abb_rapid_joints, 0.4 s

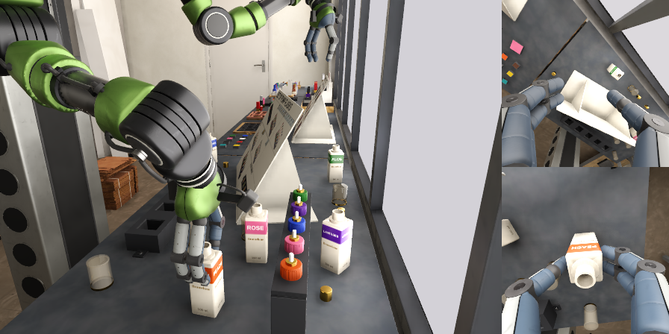R joints 25 -4 84 37 -94 69, 394 -295 81, 0 0 -100, -11 -99 0, 38, tips 0 -28 145, 12 27 147, -12 27 147. L joints 32 25 94 42 -107 115, 558 439 364, 0 0 -100, 64 -77 0, 57, tips 0 38 145, 12 -36 147, -12 -36 147. Torso joints 819. Base. Camera 550 -711 377, -18 93 -32, 98 18 -2
T_ROB_R: MoveAbsJ [25.3,-4.5,84.1,37.4,-94.0,68.8], vmax, fine, tool0;
T_ROB_R: g_MoveTo 38.2;
T_ROB_R: Set_thumb [0.0,-28.4,145.1];
T_ROB_R: Set_index [11.5,27.0,146.6];
T_ROB_R: Set_middle [-11.5,26.9,146.6];
T_ROB_L: MoveAbsJ [32.3,24.6,94.5,41.9,-107.1,114.9], vmax, fine, tool0;
T_ROB_L: g_MoveTo 57.0;
T_ROB_L: Set_thumb [0.0,37.7,145.2];
T_ROB_L: Set_index [11.5,-36.4,146.6];
T_ROB_L: Set_middle [-11.5,-36.4,146.6];
Set_torso [819.1];
Set_base [0.0,0.0,0.0];

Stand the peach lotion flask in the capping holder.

T_ROB_R: MoveAbsJ [25.4,-4.3,83.1,37.4,-93.3,68.2], vmax, fine, tool0;
T_ROB_R: g_MoveTo 19.7;
T_ROB_R: Set_thumb [0.0,-11.1,139.6];
T_ROB_R: Set_index [11.5,13.5,143.1];
T_ROB_R: Set_middle [-11.5,13.3,143.1];
T_ROB_L: g_MoveTo 57.6;
T_ROB_L: Set_thumb [0.0,37.3,145.5];
T_ROB_L: Set_index [11.5,-36.8,146.7];
T_ROB_L: Set_middle [-11.5,-36.8,146.7];
